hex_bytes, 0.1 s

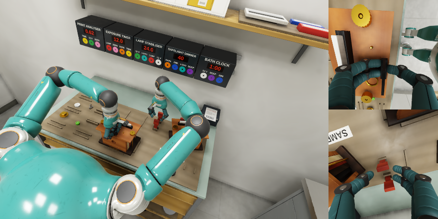R 54 704 690, 0 100 0, -84 0 55, 42, tips 0 -30 145, 12 29 147, -12 29 146. L -161 694 533, 1 100 4, -34 4 -94, 8, tips 0 14 129, 12 -11 130, -12 -11 130. Base. Camera 823, 9 68 73, 99 -13 0

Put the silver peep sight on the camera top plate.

800800800800800800A9D800800800800800800800800800800800800800800800FFF800800800800800800800800800800800800
